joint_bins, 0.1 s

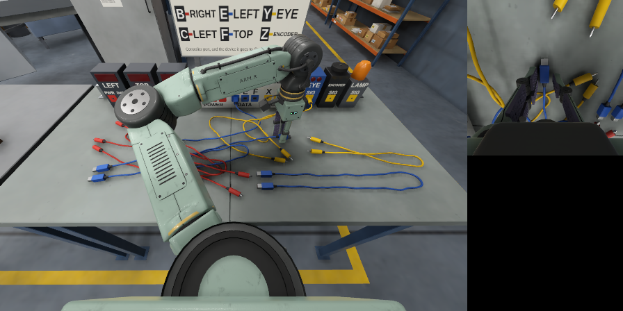R joints -37 100 75 111 -105 -98 6, 642 -161 23, 0 -4 -100, -99 -12 1, 28. Torso joints 565. Base. Head 0 52. Camera 231 0 428, 62 0 -78, 0 -100 0

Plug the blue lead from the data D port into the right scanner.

129 129 129 128 128 127 128 0 128 128 128 128 128 128
